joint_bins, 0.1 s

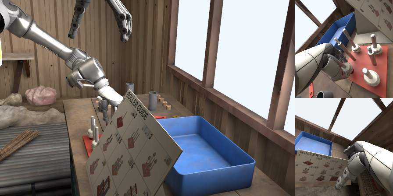R joints 66 82 -28 97 -101 91 -147, 596 -373 470, 0 0 -100, 100 -6 0, 104, tips 9 -10 133, 25 112 135, 7 113 135, -11 113 131. L joints 46 32 -67 113 22 -74 61, 585 0 70, 0 -2 -100, -91 41 -1, 28, tips 15 -26 134, 26 -71 136, 7 -70 135, -11 -46 60. Torso joints 782. Base. Camera 715 -1088 569, 0 94 -33, 100 1 4

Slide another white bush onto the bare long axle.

128 128 128 128 128 128 128 255 128 128 128 128 128 128 128 128 128 128 128 128 128 128 128 128 128 128 128 35 129 132 129 128 126 129 128 127 129 128 128 128 128 128 128 128
